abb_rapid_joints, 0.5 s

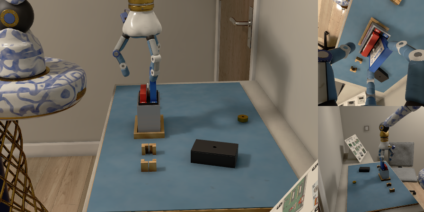R joints -24 23 -44 110 20 55 -46, 466 -83 170, 0 1 -100, 96 28 0, 73, tips 0 -43 146, 40 22 147, -40 22 147. Torso joints 570. Camera 777 -1006 471, -26 89 -38, 96 28 -2
MoveAbsJ [-24.1,23.0,-43.8,110.0,20.0,55.0,-45.8], vmax, fine, tool0;
g_MoveTo 73.3;
Set_thumb [0.0,-42.8,146.4];
Set_index [39.9,21.9,146.7];
Set_middle [-39.9,22.0,146.7];
Set_torso [570.4];

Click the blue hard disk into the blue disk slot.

MoveAbsJ [-20.9,27.1,-40.4,113.0,24.1,48.5,-49.4], vmax, fine, tool0;
g_MoveTo 61.9;
Set_thumb [0.0,-52.8,146.4];
Set_index [18.1,23.9,141.7];
Set_middle [-16.6,22.3,140.7];
